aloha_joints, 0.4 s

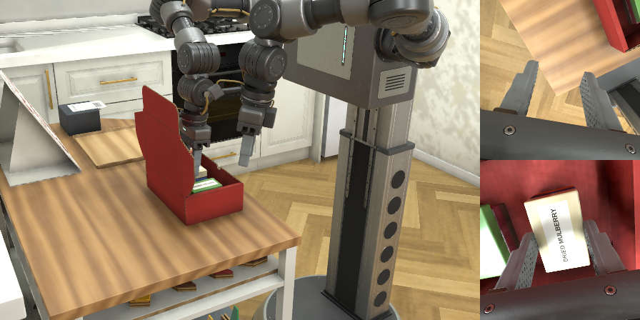R joints 100 6 -118 99 -63 -1 5, 513 -65 66, 12 0 -99, -5 -100 0, 49. L joints 117 31 -118 111 -62 13 -55, 522 205 202, 10 -11 -99, -69 -72 1, 45. Torso joints 781. Base. Camera 1123 1066 657, -51 -76 -41, -83 56 1
[2.049, 0.544, -2.054, 1.936, -1.089, 0.227, -0.951, 0.41, 1.740, 0.097, -2.057, 1.719, -1.092, -0.018, 0.081, 0.44, 0.781, 0.000, 0.000, 0.000]

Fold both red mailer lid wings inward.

[2.051, 0.545, -2.054, 1.937, -1.090, 0.228, -0.952, 0.41, 1.735, 0.097, -2.059, 1.714, -1.090, -0.020, 0.077, 0.55, 0.780, 0.000, 0.000, 0.000]
